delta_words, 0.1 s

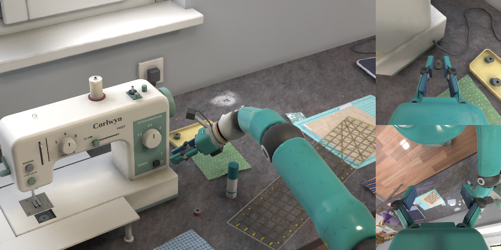R 479 527 950, 0 100 0, -100 0 -9, 96. L -11 966 1300, -77 63 14, 18 0 98, 21. Camera 1853, 1 55 83, 100 -2 0

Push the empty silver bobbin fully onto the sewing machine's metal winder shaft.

R right 0 tipaway 0 L right 14 up 47 tipaway 0 close 21
